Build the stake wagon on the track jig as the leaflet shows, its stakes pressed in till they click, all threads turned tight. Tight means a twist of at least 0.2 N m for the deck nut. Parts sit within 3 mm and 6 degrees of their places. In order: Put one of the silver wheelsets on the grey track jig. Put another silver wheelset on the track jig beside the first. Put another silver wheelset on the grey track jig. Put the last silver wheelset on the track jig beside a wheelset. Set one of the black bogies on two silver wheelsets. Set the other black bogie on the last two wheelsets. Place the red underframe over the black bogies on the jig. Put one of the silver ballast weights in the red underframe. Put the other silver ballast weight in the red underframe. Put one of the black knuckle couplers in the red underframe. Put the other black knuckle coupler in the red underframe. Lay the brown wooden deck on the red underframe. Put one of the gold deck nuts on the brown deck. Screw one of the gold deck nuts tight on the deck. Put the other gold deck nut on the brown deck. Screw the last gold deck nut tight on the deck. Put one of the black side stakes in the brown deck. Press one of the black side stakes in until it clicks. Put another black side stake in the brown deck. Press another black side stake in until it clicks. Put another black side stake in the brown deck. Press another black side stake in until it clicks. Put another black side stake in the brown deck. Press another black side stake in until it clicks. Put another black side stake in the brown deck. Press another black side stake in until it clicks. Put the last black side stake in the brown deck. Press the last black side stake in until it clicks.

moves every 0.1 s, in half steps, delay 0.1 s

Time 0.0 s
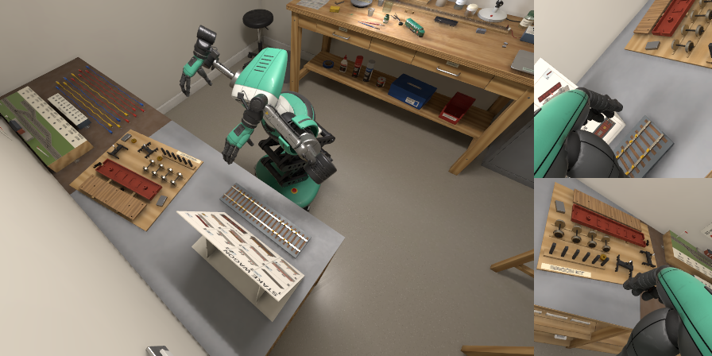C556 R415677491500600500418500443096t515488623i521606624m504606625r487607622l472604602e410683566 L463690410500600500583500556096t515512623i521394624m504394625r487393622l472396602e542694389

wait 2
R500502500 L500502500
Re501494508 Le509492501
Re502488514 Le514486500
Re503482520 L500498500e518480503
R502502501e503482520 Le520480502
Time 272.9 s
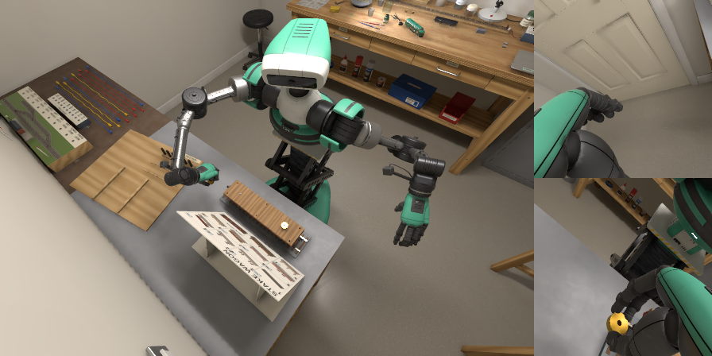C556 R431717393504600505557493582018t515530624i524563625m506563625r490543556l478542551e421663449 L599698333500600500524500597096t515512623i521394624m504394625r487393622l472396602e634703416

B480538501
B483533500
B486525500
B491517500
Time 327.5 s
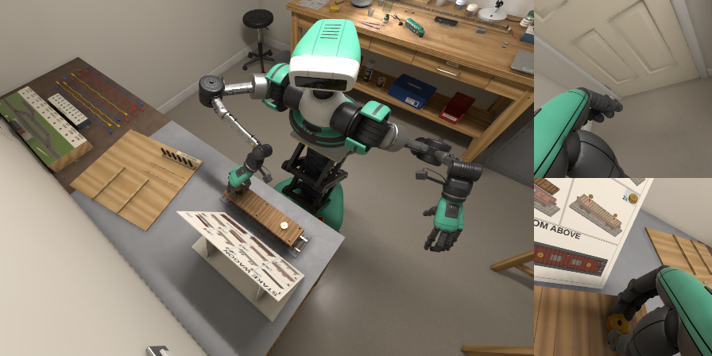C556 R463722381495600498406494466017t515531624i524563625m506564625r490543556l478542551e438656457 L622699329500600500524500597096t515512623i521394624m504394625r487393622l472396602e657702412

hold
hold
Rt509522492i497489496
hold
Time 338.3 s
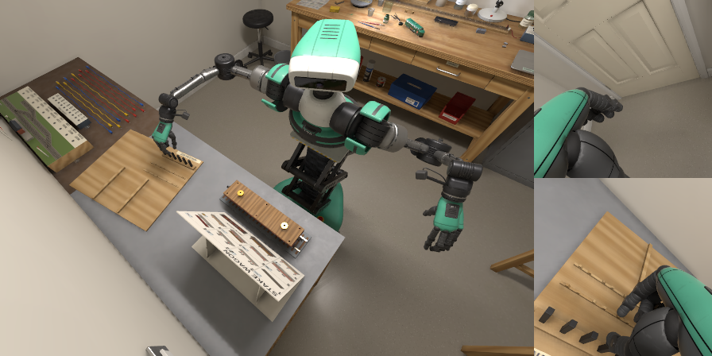C556 R380716435501600498451498413011t515529624i515565625m506544575r490540567l479540559e442673524 L621698329500600500524500597096t515512623i521394624m504394625r487393622l472396602e657703412

R414520557502498501500
R435528545e484490474
R463524525e490492483
R482518512
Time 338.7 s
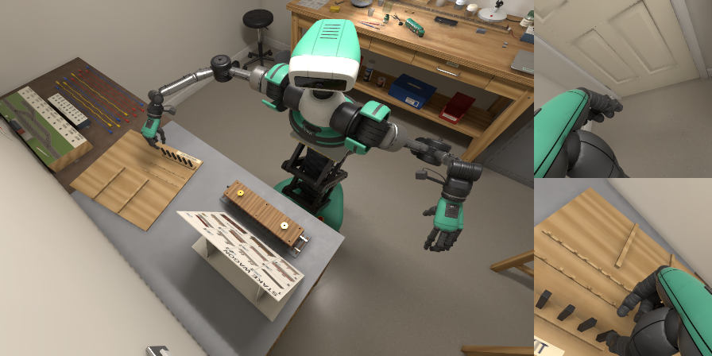C556 R361721447501600498453499412010t515529624i515565625m506544575r490540567l479540559e439672519 L621698329500600500524500597096t515512623i521394624m504394625r487393622l472396602e657702412

R498512503500500500500
R499504502
hold
hold
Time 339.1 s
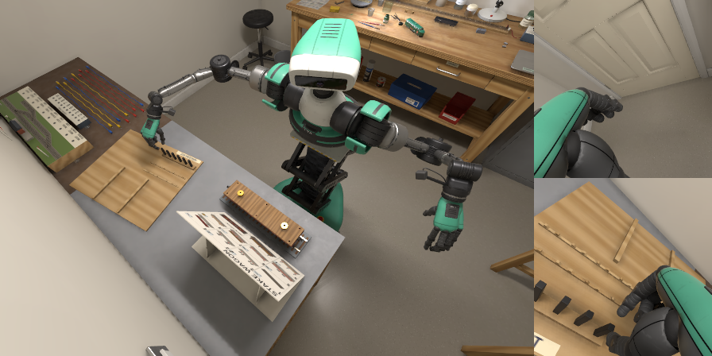C556 R360723448501600498453499412010t515529624i515565625m506544575r490540567l479540559e438671518 L621699329500600500524500597096t515512623i521394624m504394625r487393622l472396602e657702412

hold
hold
hold
R501498498
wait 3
R497506500
R496514502
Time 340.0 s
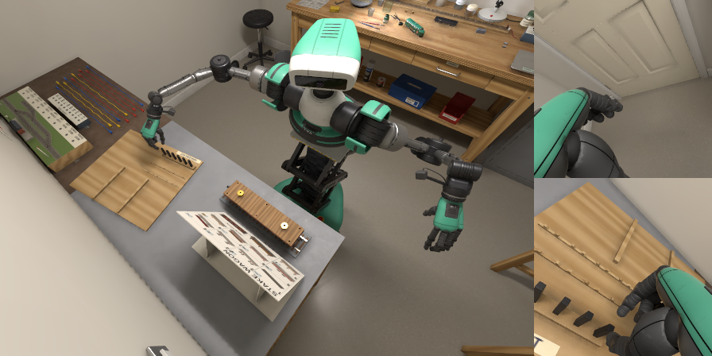C556 R360722448501600498453499412010t515529624i515565625m506544575r490540567l479540559e438671518 L621698329500600500524500597096t515512623i521394624m504394625r487393622l472396602e657702412

R496528502502500501500
R499538502
R500542500
R500536500
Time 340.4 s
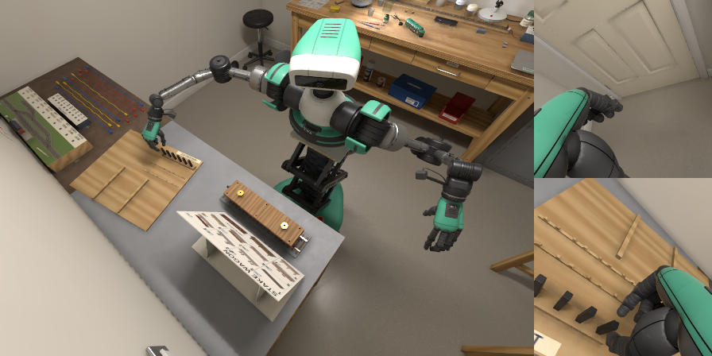C556 R359727448500600499453499412010t515529624i515565625m506544575r490540567l479540559e438672517 L621698329500600500524500597096t515512623i521394624m504394625r487393622l472396602e657702412

R500524500
R500514500
hold
hold
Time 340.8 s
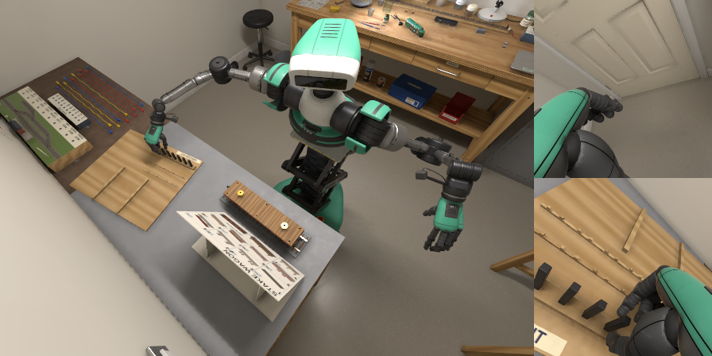C556 R359733448500600499453499412010t515529624i515565625m506544575r490540567l479540559e438673517 L621698329500600500524500597096t515512623i521394624m504394625r487393622l472396602e657702412

hold
Rt500506500i501495500
hold
Rt500505500i501494500
Rt500505500i500495500
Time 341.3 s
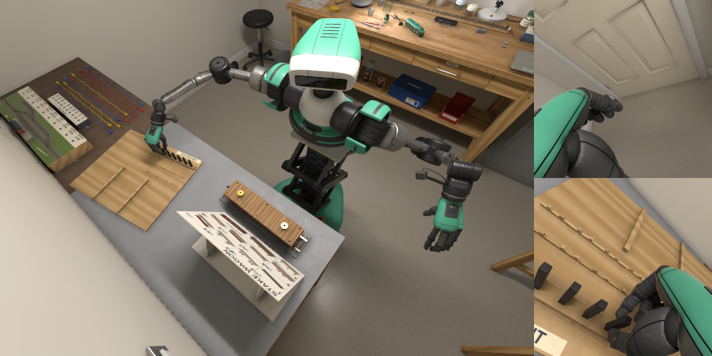C556 R359733448500600499453499412003t515534624i516561626m506544575r490540567l479540559e438673517 L621698329500600500524500597096t515512623i521394624m504394625r487393622l472396602e657702412

Rt500504500i500495500
Rt499505500i500494500
Rt500503499i501496499m500500499r500500499
Rt501508497i502492497m500500497r500500497l500500498
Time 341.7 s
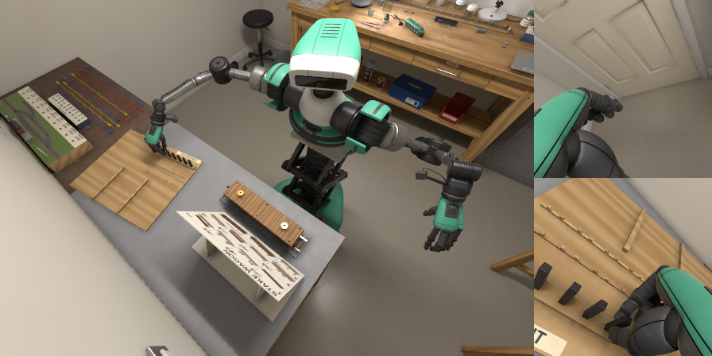C556 R359733448500600499453499412000t515536625i516557627m506544575r490540567l479540559e438673517 L621698329500600500524500597096t515512623i521394624m504394625r487393622l472396602e657702412

Rt501512495i502489495
Rm500500497r500500497l501500497
R500492500t501512496i501488496m500500497r500500497
R500476500i502488496m500500497r500500497l501501498
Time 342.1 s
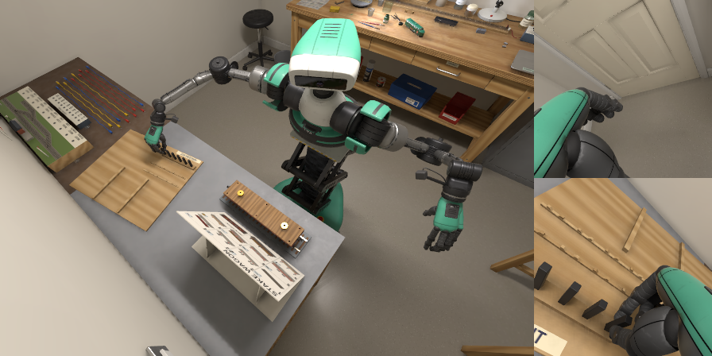C556 R359733448500600499453499412000t515537624i516556625m506544571r490540563l479540557e438673517 L621698329500600500524500597096t515512623i521394624m504394625r487393622l472396602e657702412

R500452500m500500497r500500497l500500498
R501424498
R509410491500494500500t502512496m500500497r500501497l500500498
R523408477500486500500
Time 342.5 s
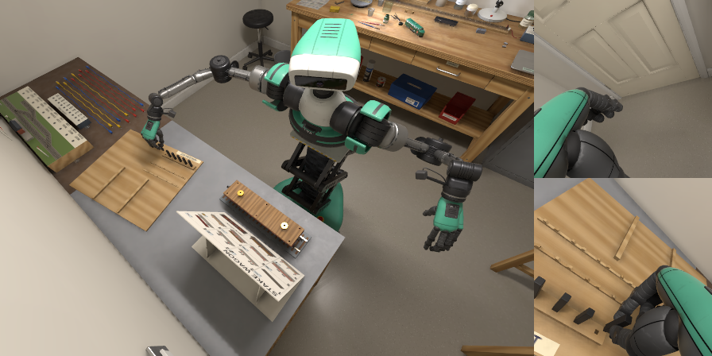C556 R359722448500600499453499412000t515537624i516556626m506544568r490540560l479540554e438672518 L621698329500600500524500597096t515512623i521394624m504394625r487393622l472396602e657702412

R545432456501470498500m500500497r500501498l500501498
R570466432501454498500
R587492414501442498500m500501497r500501498l500501498
R593500409501438498500e485488470
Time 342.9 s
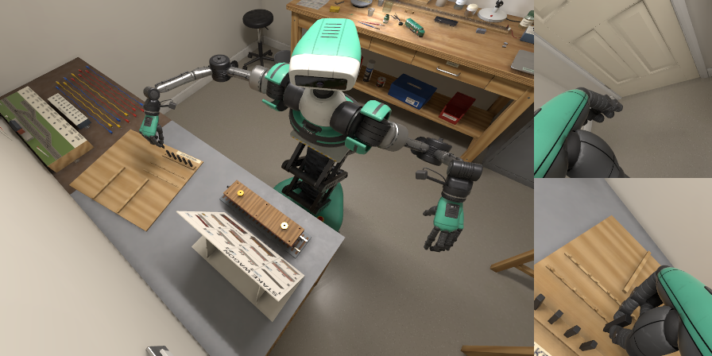C556 R367711440500600499470499405000t515537624i516556626m506544565r490541558l478541552e437670516 L622698329500600500524500597096t515512623i521394624m504394625r487393622l472396602e657702412

R586500416501442498500e486484464
R571498430500452500500r499502499
R552502451501466498500
R531500470500480497500
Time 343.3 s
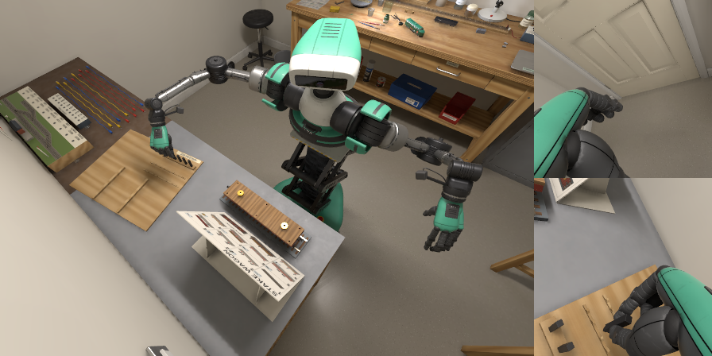C556 R384711424500600500508500400000t515537624i517556626m506545563r490542556l478541551e435668510 L621698329500600500524500597096t515512623i521394624m504394625r487393622l472396602e657702412

R515500486498490499500
hold
hold
hold
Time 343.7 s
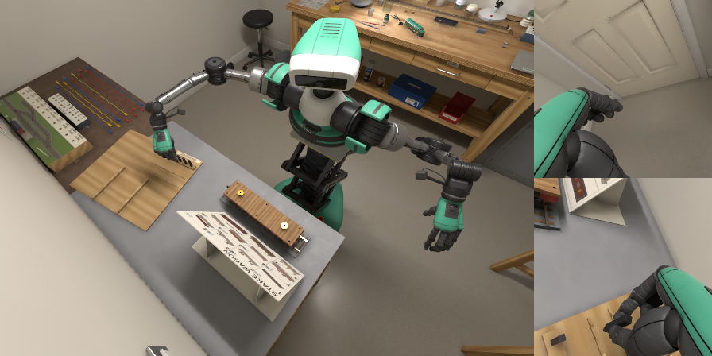C556 R389711420500600500518500402000t515537624i517556626m506545563r490543556l478541551e434667508 L621698329500600500524500597096t515512623i521394624m504394625r487393622l472396602e657702412

R500500500 B499502503
B497506511
B494513524
R506496499t503512496 B490519537
B486526549
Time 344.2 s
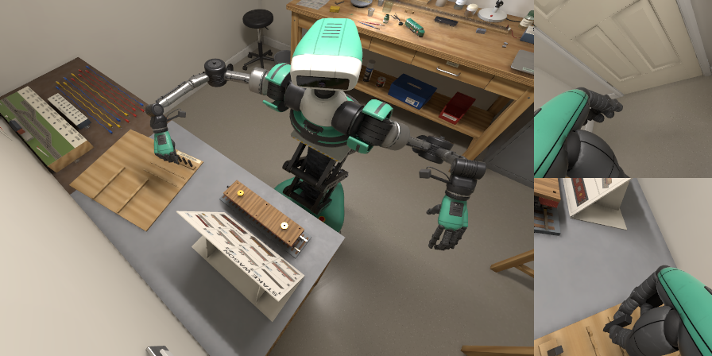C556 R392712415501600500521499402000t515537624i517556626m506545563r490543556l478541551e435667503 L627698330501600499521500598096t515512623i521394624m504394625r487393622l472396602e661702415

B483531560
B480536569
B478539576
B476542581
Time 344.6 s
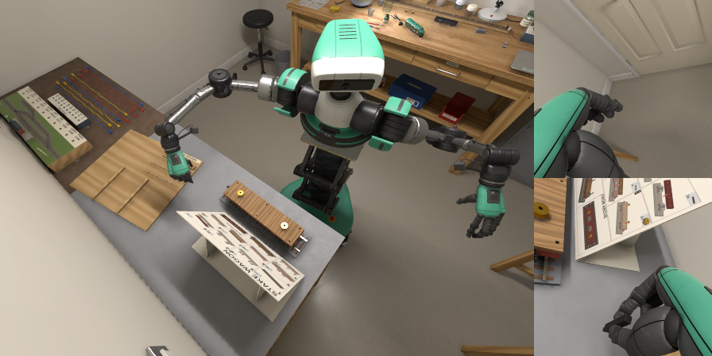C556 R415711387501600500536500407000t516537624i517556626m506545563r490543556l478541551e443667482 L660698341500600500505500600096t515512623i521394624m504394625r487393622l472396602e680702430

B475543584
B475543585
B476542583
B477540578
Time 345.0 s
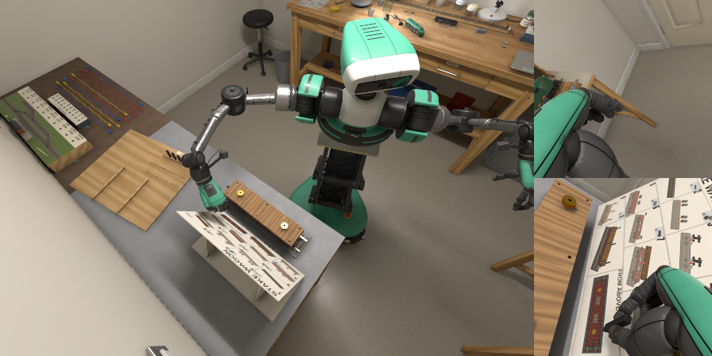C556 R455711355501600500556500417000t516537624i517556626m506545563r490543556l478541551e461667454 L705699365500600500483500598096t515512623i521394624m504394625r487393622l472396602e703702456

B479537571
B482532563
B485527553
B488521541
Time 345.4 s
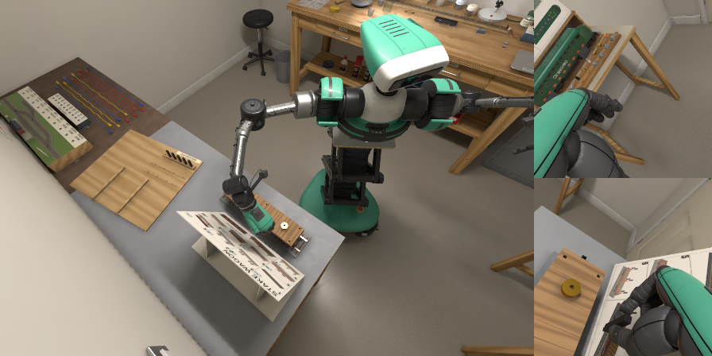C556 R491711337500600500570500429000t516537624i517556626m506545563r490543556l478541551e481667433 L735699392500600500465500594096t515512623i521394624m504394625r487393622l472396602e717702484

B492515528
B497508515
hold
hold
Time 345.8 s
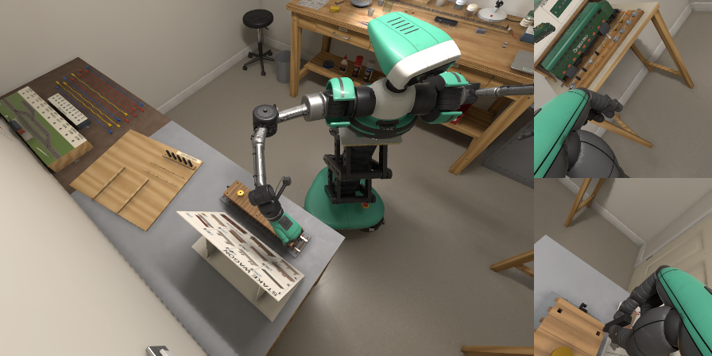C556 R513711329500600500577500437000t516537624i517556626m506545563r490543556l478541551e491667425 L750699410500600499456500590096t515512623i521394624m504394625r487393622l472396602e722702497

hold
hold
hold
hold
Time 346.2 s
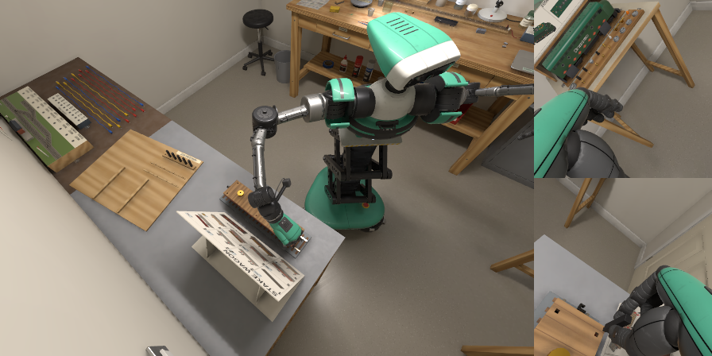C556 R513711329501600500578500437000t516537624i517556626m506545563r490543556l478541551e491667425 L749698410500600500455500589096t515512623i521394624m504394625r487393622l472396602e722702497

hold
hold
hold
hold
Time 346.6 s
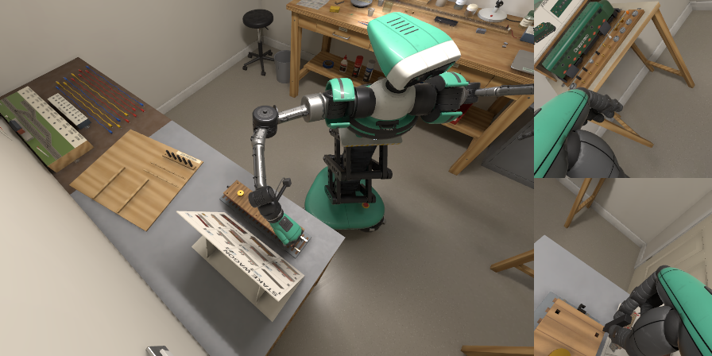C556 R513711329501600500578500437000t516537624i517556626m506545563r490543556l478541551e491667425 L749698410500600500455500589096t515512623i521394624m504394625r487393622l472396602e722702497

R498504503498500499500
R495510504496500495500
R494518505495500494500
R494522505495500494500
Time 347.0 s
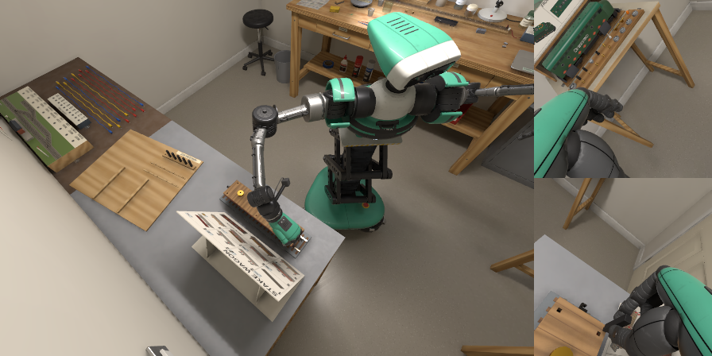C556 R513712329502600499578497437000t516537624i517556626m506545563r490543556l478541551e490668426 L750699410500600500455500589096t515512623i521394624m504394625r487393622l472396602e722702496

R495518504
R496510502500500497500
R500504500
hold
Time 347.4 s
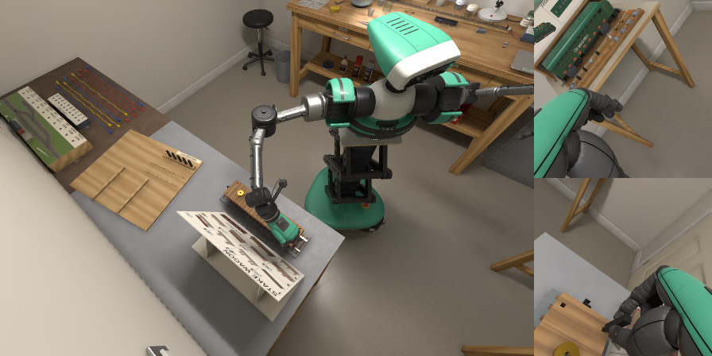C556 R512716330505600497577494437000t516537624i517556626m506545563r490543556l478541551e490669427 L749698410500600500455500589096t515512623i521394624m504394625r487393622l472396602e722702497

hold
hold
R500498500497502500500
R500500500497504500500
R499504502498504499500
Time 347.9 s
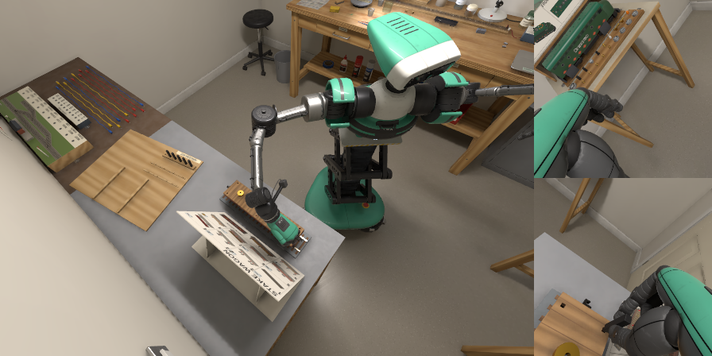C556 R512716329505600496577494436000t516537624i517556626m506545563r490543556l478541551e490669427 L750699410500600500455500589096t515512623i521394624m504394625r487393622l472396602e722702496

R500508500
R500508500
R500506500
hold
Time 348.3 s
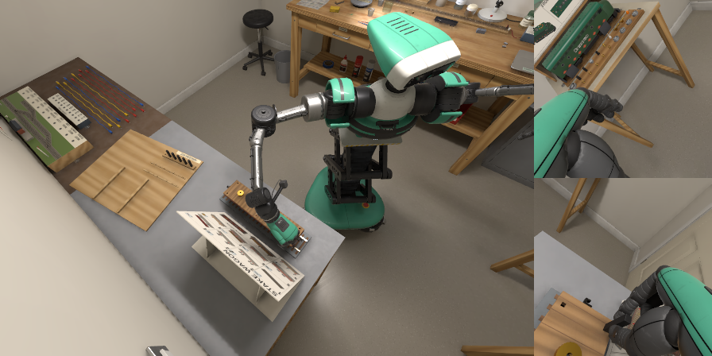C556 R512717329505600496576493435000t516537624i517556626m506545563r490543556l478541551e489670428 L749698410500600500455500589096t515512623i521394624m504394625r487393622l472396602e722702496

hold
hold
R500500500t501506499i501493498
Rt500499500i500499500
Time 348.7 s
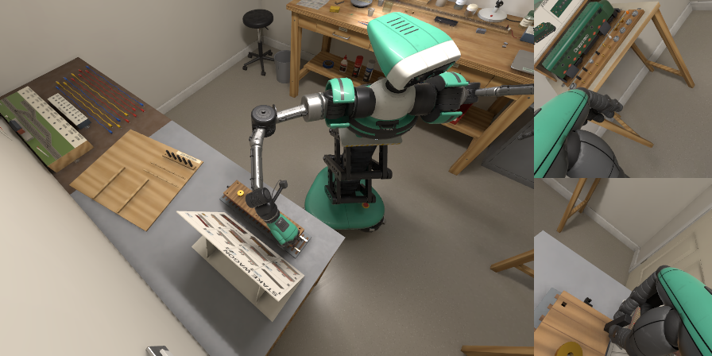C556 R512717330506600496576493435000t516537624i517556626m506545563r490543556l478541551e489670428 L750698410500600500455500589096t515512623i521394624m504394625r487393622l472396602e722702496

Ri500501500
Rt500499500i500502500
Rt500499500i500502500
Rt500498500i499503500
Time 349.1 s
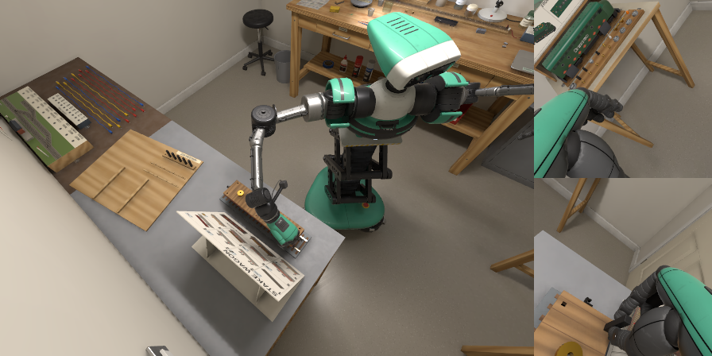C556 R512717329505600496576493435002t515535625i516558626m506545563r490543556l478541551e489670428 L750698410500600500455500589096t515512623i521394624m504394625r487393622l472396602e722702496

Rt500497500
Rt500498500i499503500m500500502r500499502l501498502
Rm500499507r500498506l501498505
Rm500499505r500499504l500499504
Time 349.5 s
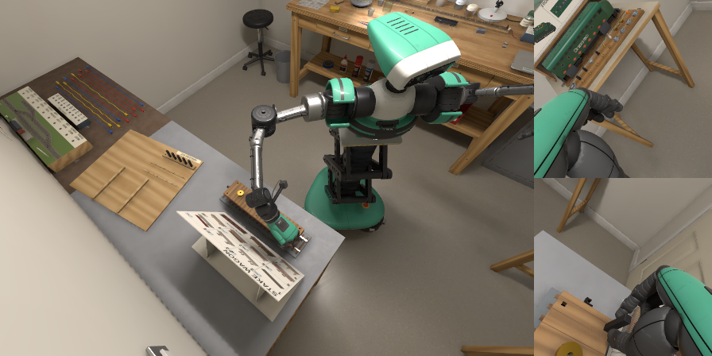C556 R512717329505600496576493435006t515532625i516561626m506545564r490542557l479540552e489670428 L750698410500600500455500589096t515512623i521394624m504394625r487393622l472396602e722702496

R500494500i500500499m500499507r501497504l500501504
R500486500m500500505r500498504l500500504
R500472500500500503500m500500505l501499504
R501460498504500505500r500500502
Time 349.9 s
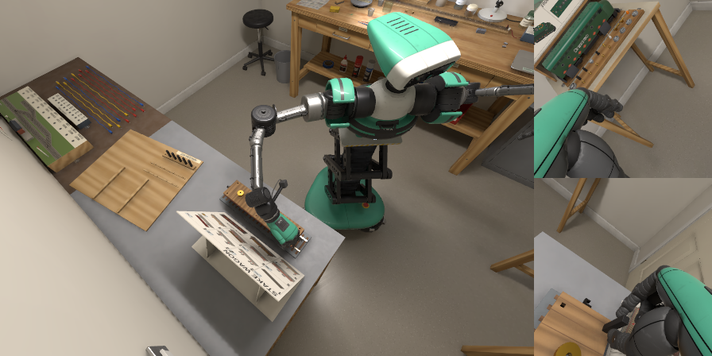C556 R512716330505600496576493435005t515532624i516562625m506544572r490539563l478540558e489670428 L749698410500600500455500589096t515512623i521394624m504394625r487393622l472396602e722702496

R504460498505500506500r500500502
R504474498505500506500r500501501
R501488498r500501501
R500494500502498501500
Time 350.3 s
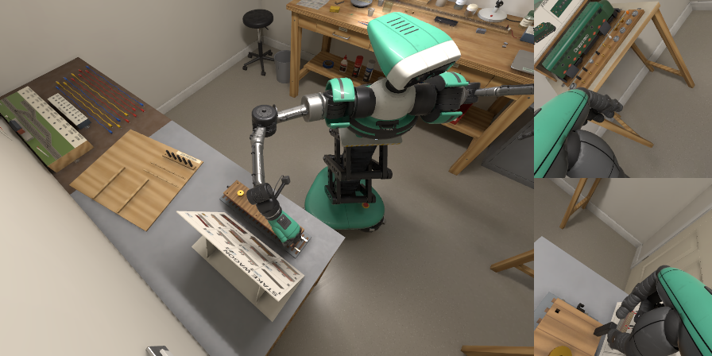C556 R512710329502600499576498435005t515532624i516562625m506544574r490539565l479539560e490668427 L750699410500600500455500589096t515512623i521394624m504394625r487393622l472396602e722702496

hold
hold
R500500500
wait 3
R500502500
hold
hold
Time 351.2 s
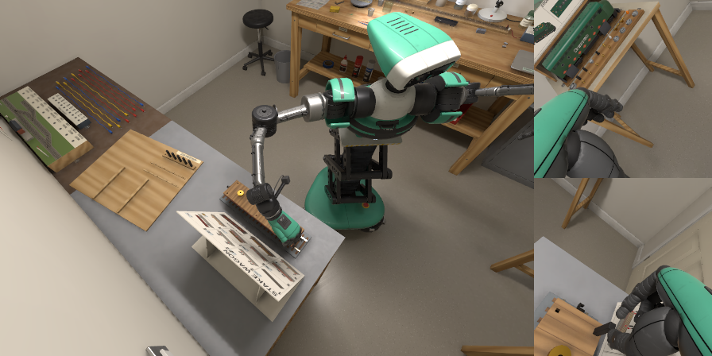C556 R512709329501600499577499436005t515532624i516562625m506544574r490540566l479539560e490668426 L749698410500600500455500589096t515512623i521394624m504394625r487393622l472396602e722702496

hold
Rt500503500i500498500
Rt500505500i500496500
Rt499505500
Rt499505500i500496500
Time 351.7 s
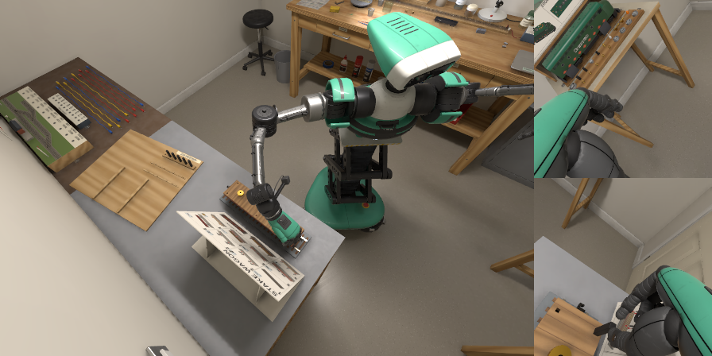C556 R512709329501600499577499436002t515535625i516560625m506544574r490540566l479539560e490668426 L750698410500600500455500589096t515512623i521394624m504394625r487393622l472396602e722702496

Rt500505500i501496500
Rt500505500i500496500
Ri500496500
R500500500i500496500
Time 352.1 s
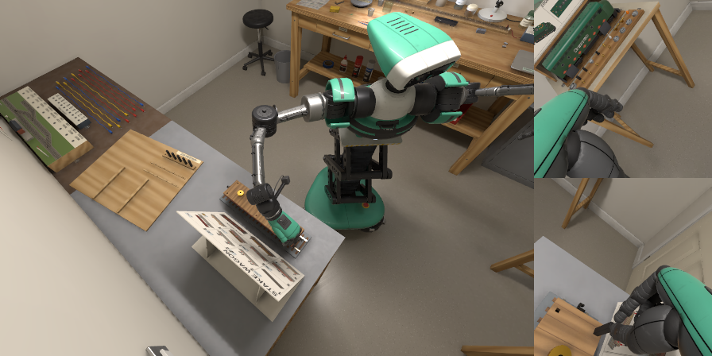C556 R512709329501600499577499436000t515541625i516555625m506544574r490540566l479539560e490668426 L750698410500600500455500589096t515512623i521394624m504394625r487393622l472396602e722702496

R500502500502500501500t501504499i501496499
R500506500t501510497i501492497m500500498r500500498l500501498
R500512500t501509497m500500497r500500497l501500497
R500516500t501506498i501496498m500500497r500500497l501500497
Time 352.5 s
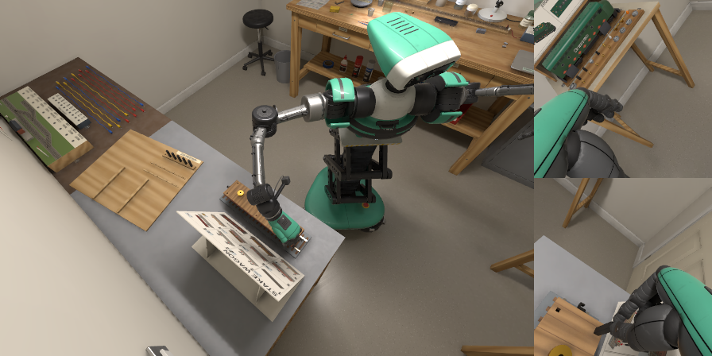C556 R512710329501600500577499436000t515542625i516553626m506544574r490540566l479539559e490668426 L749698410500600500455500589096t515512623i521394624m504394625r487393622l472396602e722702496

R500522500t501509497i501492497m500500497r500500497l500500498
R500522500t501512496i502487496m500500497r500500497l500500498
Rm500500497r500500497l500500498
R497510500t502511496i502487495m500500497r500500497l501501498
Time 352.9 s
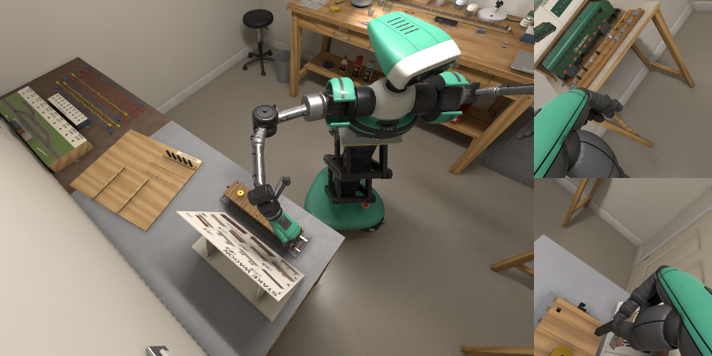C556 R512711329501600499577499436000t514545624i516554626m506544569r490540561l479539556e490668426 L750699410500600500455500589096t515512623i521394624m504394625r487393622l472396602e722702497

R497502500m500500497l501501498
R497496500m500500497r500501498l500501498
R498490499m500500497
Rr499501498l500501498
